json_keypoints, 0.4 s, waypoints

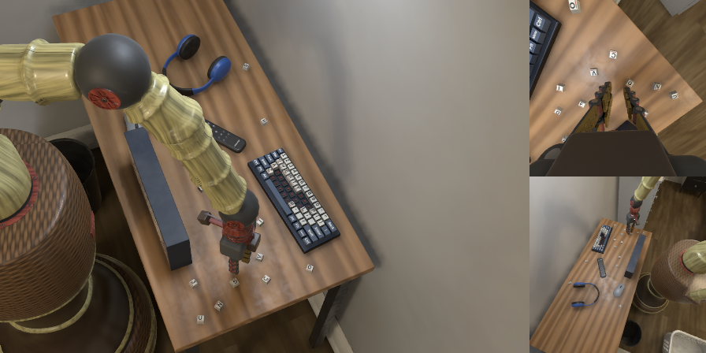R 537 -123 63, 1 1 -100, -49 -87 -1, 24. Base. Camera 456 -691 1401, 11 51 -85, 99 -13 5
{"arm": {"points": [535.7, -124.2, 183.1, 547.5, -103.9, 63.4, 526.0, -142.2, 62.8]}, "base": [0.0, 0.0, 0.000]}

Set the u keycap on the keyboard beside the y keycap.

{"arm": {"points": [449.7, -221.6, 178.3, 454.2, -199.5, 58.4, 446.3, -242.8, 58.2]}, "base": [0.1, 0.2, 0.000]}
